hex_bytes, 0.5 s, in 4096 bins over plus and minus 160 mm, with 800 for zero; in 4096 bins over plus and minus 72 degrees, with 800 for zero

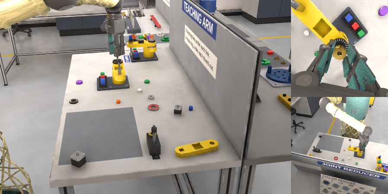R -141 488 1385, 1 100 0, -62 0 79, 28. Base. Camera 652, -1 47 88, 100 2 0

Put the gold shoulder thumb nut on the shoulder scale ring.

8018018AA800800800D0C800800800
